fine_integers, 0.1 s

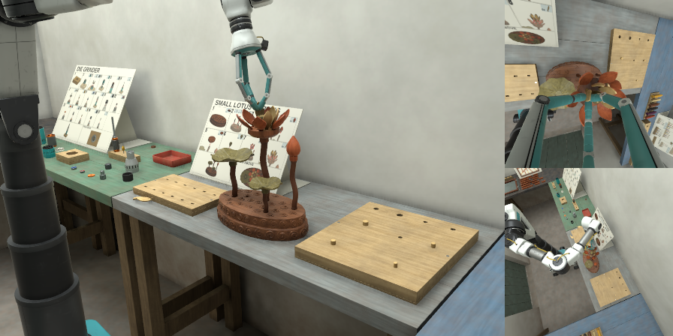R 526 -311 322, -7 -32 -94, -41 -86 32, 1, tips 0 -12 198, 4 1 200, -4 1 200. Base. Camera -303 -1208 543, 63 71 -31, 74 -68 -4
52627,-31103,32204,27395,-5983,2,69,0,-1229,19800,387,107,19999,-376,116,19965,0,0,0

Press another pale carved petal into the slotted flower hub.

52601,-31192,31506,27392,-5979,3,1155,0,-110,19418,-1557,-916,19054,1525,-892,19036,2,4,0
